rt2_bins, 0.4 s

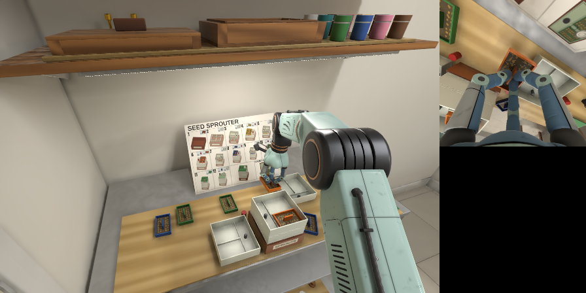R 574 -176 98, 0 5 -100, 2 -100 -5, 2, tips 0 -10 146, 7 5 144, -6 5 144. Base. Head -16 34. Camera 60 186 662, 80 -23 -56, -28 -96 0

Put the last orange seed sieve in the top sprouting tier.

0 121 130 164 130 128 106 255 128 128 128 128 128 128 128 128 128 128 128 128 128 128
